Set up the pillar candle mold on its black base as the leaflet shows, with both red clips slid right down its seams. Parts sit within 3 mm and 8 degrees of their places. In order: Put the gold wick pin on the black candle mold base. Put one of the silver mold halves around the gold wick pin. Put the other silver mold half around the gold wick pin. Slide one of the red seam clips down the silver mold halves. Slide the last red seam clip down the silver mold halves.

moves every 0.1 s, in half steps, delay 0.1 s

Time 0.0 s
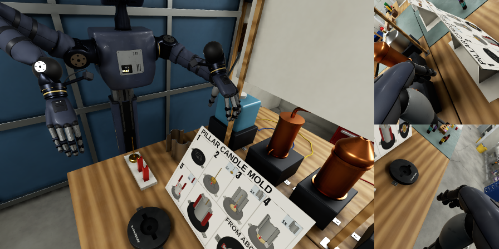C534 R417602367500600500555500417096t515488623i521606624m504606625r487607622l472604602e337515412 L536591409500600500445500583096t515512623i521394624m504394625r487393622l472396602e545588492

hold
L497498507
L495492515
L489486530500502500500
L480480550498508502500e521486539
L472478570495514507500e535472569
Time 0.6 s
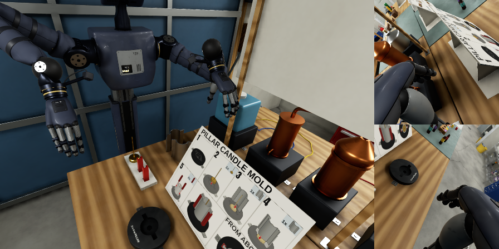C534 R417602367500600500555500417096t515488623i521606624m504606625r487607622l472604602e337515412 L534589415500600499447500585096t515512623i521394624m504394625r487393622l472396602e547587497

L465480588494522511500e536476591
L463488598494528513500e525494597
L463496600497530515500
L465502598497530515500
L468510597497530515500
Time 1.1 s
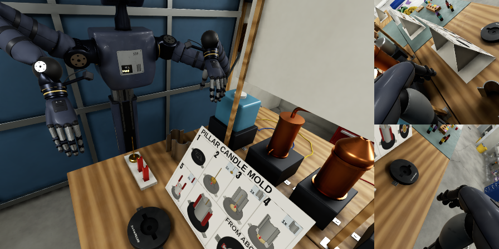C534 R417602367500600500555500417096t515488623i521606624m504606625r487607622l472604602e337515413 L524586438489599496466501594096t515512623i521394624m504394625r487393622l472396602e553585517

L472514596499528514500
L478518595499526516500e481492633
L484518582499524514500e473480625
L491514563500518510500e473478600
L496510543501512506500e479490563
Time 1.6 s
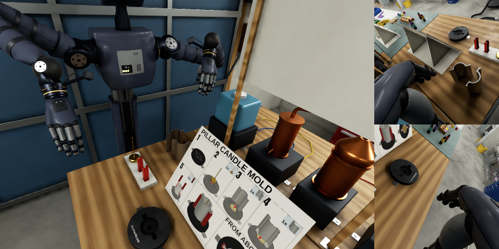C534 R417602367500600500555500417096t515488623i521606624m504606625r487607622l472604602e337515413 L518590462476597497490501599096t515512623i521394624m504394625r487393622l472396602e550584551

L497508529e484502537
L499506516500502502500e489504518
hold
hold
hold
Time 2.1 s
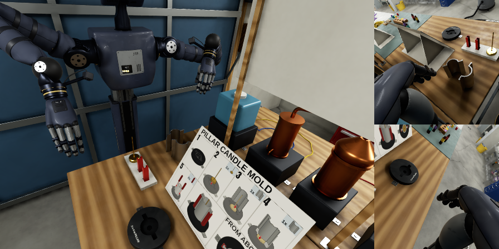C534 R417602367500600500555500417096t515488623i521606624m504606625r487607622l472604602e337515413 L517591468474597498494500600096t515512623i521394624m504394625r487393622l472396602e546583561

hold
R500496500 L500496500
R500488500e500488500 L500488500e500486500
R500476500e500474498 L500476500e500474500
R500464500e500464498 L500462500e500462500
R500454500e498456502 L500454500e502454500
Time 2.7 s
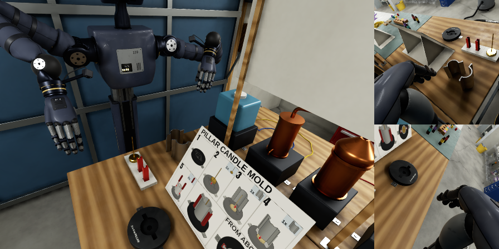C534 R417598367500600500555500417096t515488623i521606624m504606625r487607622l472604602e337510413 L517587468474597498493500600096t515512623i521394624m504394625r487393622l472396602e546577561

R500446500e499452506 L500448500e504448499
R500452500e499456504 L500452500e502452500
R500458500e500460500 L500460500e500458500
R500462500e500460500 L500460500e500462500
R500464500e500462500 L500462500e500464498
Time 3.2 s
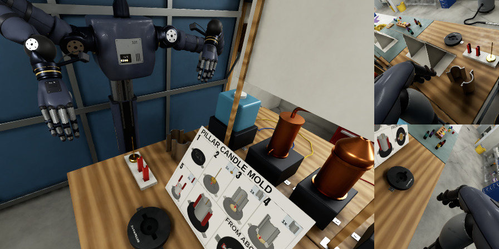C534 R417586367500600500555500417096t515488623i521606624m504606625r487607622l472604602e337500413 L517576468474597498493500600096t515512623i521394624m504394625r487393622l472396602e547567561

R500466500e500464498 L500466500e500466500
R500464500e500462498 L500464500e500464500
R500458500e500458500 L500460500e500458500
R498456500e498458502 L500458500e500458500
R498460500e500460500 L500460500e500460500
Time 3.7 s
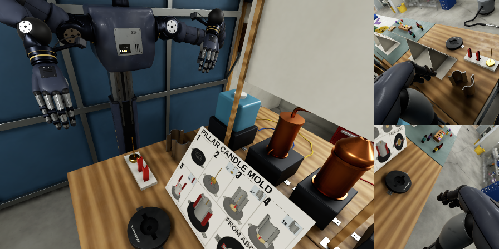C534 R417576367500600500555500417096t515488623i521606624m504606625r487607622l472604602e337490413 L517565468474597498494500600096t515512623i521394624m504394625r487393622l472396602e547556561

R500462500e500460498 L500462500e500462500
R500464500e502460498 L500462500e500462500
R500468500e501464496 L500468500e498468500
R500480500e501474494 L500480500e498480500
R500492500 L500492500
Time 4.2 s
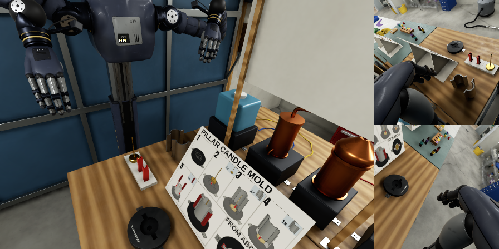C534 R417566367500600500555500417096t515488623i521606624m504606625r487607622l472604602e337479413 L517555468474597498494500600096t515512623i521394624m504394625r487393622l472396602e546546561

hold
hold
hold
hold
B502500505
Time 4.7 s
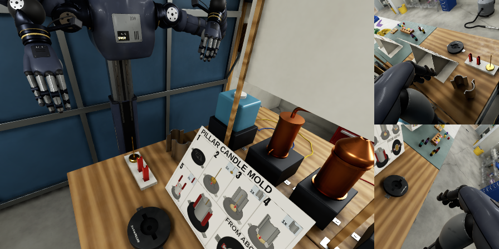C534 R417565367500600500555500417096t515488623i521606624m504606625r487607622l472604602e337477413 L517554468474597498494500600096t515512623i521394624m504394625r487393622l472396602e546545561

B507500519
R504500499 L502500500 B513500537
B517501552
B520501561
R508500501 L506502501 B521501562
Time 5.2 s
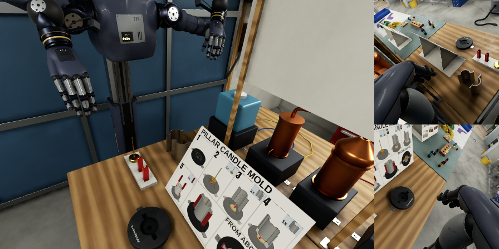C534 R438565363500600500565500424096t515488623i521606624m504606625r487607622l472604602e350477401 L525553476475597495481500598096t515512623i521394624m504394625r487393622l472396602e543545570

B520501557
B516501547
R494498501 B511500531
R492498499 B505500512
L494498499
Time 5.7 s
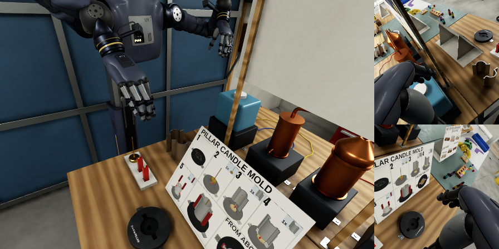C534 R469565362500600500577500437096t515488623i521606624m504606625r487607622l472604602e379477382 L536554488476597491465500594096t515512623i521394624m504394625r487393622l472396602e535546586

hold
hold
L502500500
hold
hold
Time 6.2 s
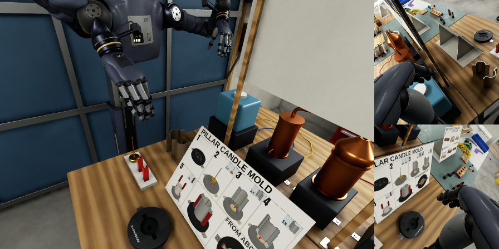C534 R468565362500600500577500436096t515488623i521606624m504606625r487607622l472604602e378477383 L535554488476597491465500594096t515512623i521394624m504394625r487393622l472396602e535545586

hold
hold
hold
Rr500499500
Ri501500500m501500500r500480501l501492504
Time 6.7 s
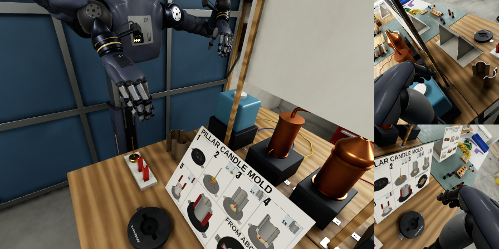C534 R468565362500600500577500436096t515488623i521606624m504606625r487606622l472604602e378477383 L535554488476597491465500594096t515512623i521394624m504394625r487393622l472396602e535545586

Ri502500500m502500500r501448487l503463506
Ri502500500r502437457l507439486
Rr502458447l506446460
Rr502486460l505473456
Rr501499487l501496474
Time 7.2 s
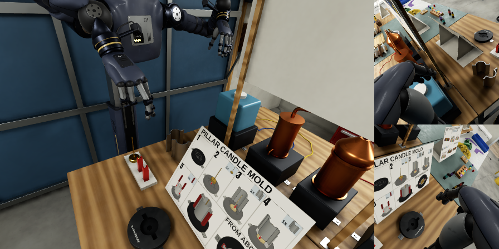C534 R468565362500600500577500436096t515488623i523606624m506606625r489540576l479539579e378477383 L535554488476597491465500594096t515512623i521394624m504394625r487393622l472396602e535545586

Rr500500498l500500491
R500500502t500504501i501493501m500496500r500500497l500501494
R502496510t500512501i501485501m500488500
R502492520502498498500i500486501m500488500
R498494537507492495500t500513500i500489500m500488500
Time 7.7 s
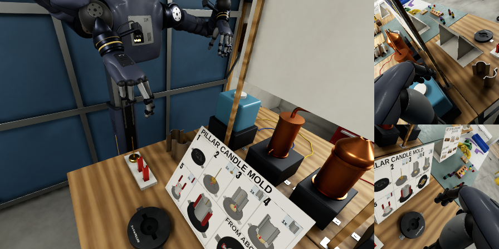C534 R468564363500600500577500436086t515496624i524594626m506599625r490540566l479539560e378477383 L535554487476597491465500594096t515512623i521394624m504394625r487393622l472396602e535545586

R495504552513486492500t500512500i500489500m500488500
R490522561518480487500t500513500i500489500m500488500
R488540561522476486500t500513500i500489500m500488500
R487554553522476488500t500512500i500488500m501488500
R486562545524476488500t500510500i500488500m501488500e483548483
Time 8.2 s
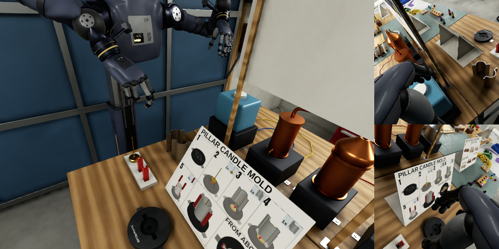C534 R466570379509598516587500450049t515514624i524577626m506580625r490540566l479539559e370485382 L535554488476597491465500594096t515512623i521394624m504394625r487393622l472396602e535545586

R483568542525476490500t500509500m500488500e493538483
R482570536525476490500t500509500i500494500m500495500e488558478
R481572532525478490500t500503500i500496500m500495500
R479572528523476492500t500503500m500497500
R478566522523476494500t500502499i500497499m500498499
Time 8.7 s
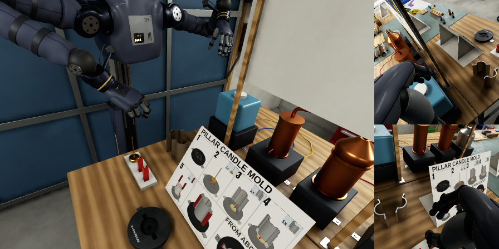C534 R462588390512591540596500470025t515526624i524565626m507567626r490540566l479539559e364503376 L535554488476597491465500594096t515512623i521394624m504394625r487393622l472396602e535545586

R477560518521480494500t501513497i499494498m500494498r500500498l500500498
R479562518520480497500t500503499i500499499m500498499r499500500l500499500
R479568520522478498500t501508498i499496499m500495499r500500499l500500499
R479572520524476498500t499495502i500504501m500502501r500500501l500500501
R477570516524476498500
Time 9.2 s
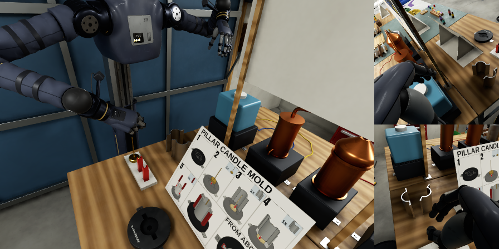C534 R455608397504578563600500493012t516534623i523561624m506562624r490540565l478539559e354553385 L535554488476597491465500594096t515512623i521394624m504394625r487393622l472396602e535545586

R476564512522480498500i501504501r500500501
R477556510516484501500
R484542511511490502500
R491528508504496501500l501500500
R497516505500498500500
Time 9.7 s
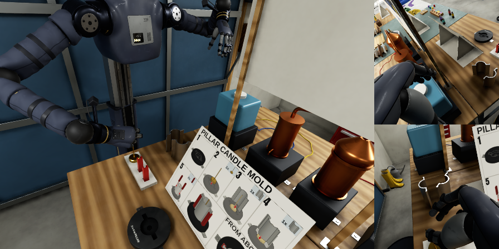C534 R450620400496568573600500506020t515529625i524564625m507564625r490540566l478539559e358565389 L535554487476597491465500594096t515512623i521394624m504394625r487393622l472396602e535545586

R498506502
R500502500500500500500
hold
hold
R501510504
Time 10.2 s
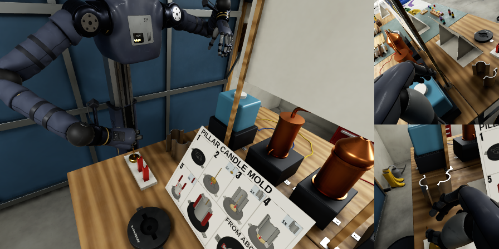C534 R449622400496568573600500506021t515529625i524565625m507564625r490540566l479539559e358567390 L535554488476597491465500594096t515512623i521394624m504394625r487393622l472396602e535545586

R499520508
R499532514
R499540516
R499538516
R500528512t500501500
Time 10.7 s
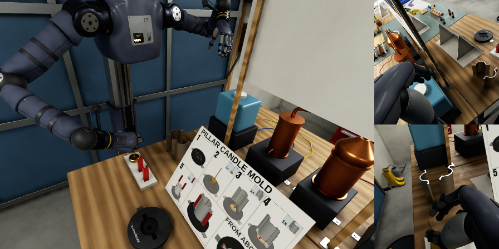C534 R449630403496568573600500506021t515529625i524565625m507564625r490540566l479539559e359570392 L535554488476597491465500594096t515512623i521394624m504394625r487393622l472396602e535545586

R499520508t501506499i499498500m500498500r500500499l500500499
R499512504t500502500i500498500r500500501l500500501
R498506502t500504499r500500499l500500499
R500502502t500499500r500500501l500500501
Rt500499500
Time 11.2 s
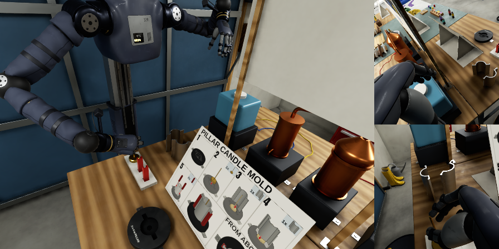C534 R449634405496568573600500506015t515532624i524563625m506562625r490540566l479539559e360573394 L535554488476597491465500594096t515512623i521394624m504394625r487393622l472396602e535545586

Rt500502500i500496500m500496500
Rt500504500
Ri500495500m500495500
Rt500503500i500495500m500495500
Rt500503500i500495500m500495500
Rt500503500i500495500m500495500
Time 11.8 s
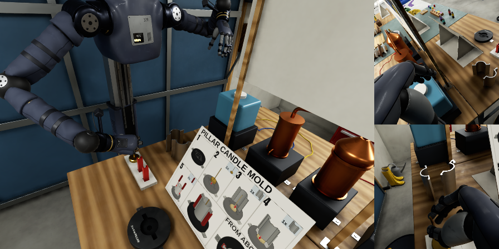C534 R449633405496568573600500506006t515536624i524557625m507557625r490540566l479539560e360573394 L535554488476597491465500594096t515512623i521394624m504394625r487393622l472396602e535545586

Rt500504500i500495500m500495500
Rt500504500
Rt500501499i499499499m500499499
Rt500505498i499498499m499499499r500500498l500500498
Rr500500497l501500497
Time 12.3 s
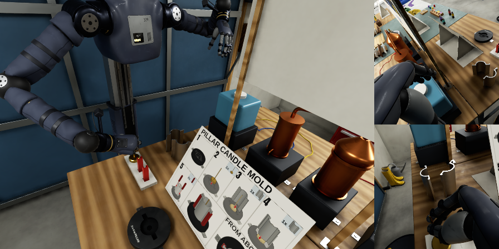C534 R449633405496568573600500506000t515538625i524552626m507552625r490540566l479539560e360573394 L535554488476597491465500594096t515512623i521394624m504394625r487393622l472396602e535545586

Rt500506498i499497499m500497499
Rr500500497l501500497
R500498500r500500497
R500496500r500500497l500500498
R500494500r500501498l500501498
